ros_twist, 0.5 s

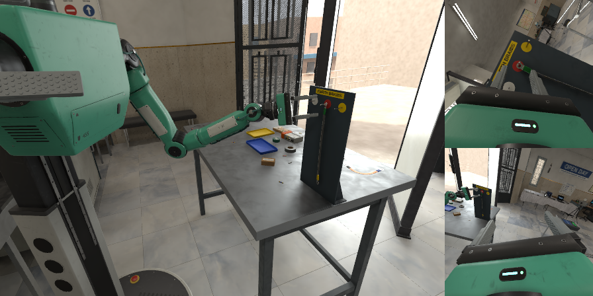R 399 -410 541, 86 51 -7, 49 -76 44, 110. L 748 233 342, 95 -27 16, 10 -23 -97, 50. Base. Camera 526 -549 535, -12 91 -40, 99 10 -5

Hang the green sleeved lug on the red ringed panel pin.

right_twist: {linear: {x: -0.001, y: 0.000, z: 0.000}, angular: {x: 0.00, y: 0.00, z: 0.00}}
right_gripper: {position: 0.110}
left_twist: {linear: {x: -0.154, y: -0.074, z: 0.003}, angular: {x: 0.00, y: 0.00, z: 0.00}}
left_gripper: {position: 0.050}
cmd_vel: {linear: {x: 0.000, y: 0.000}, angular: {z: 0.000}}
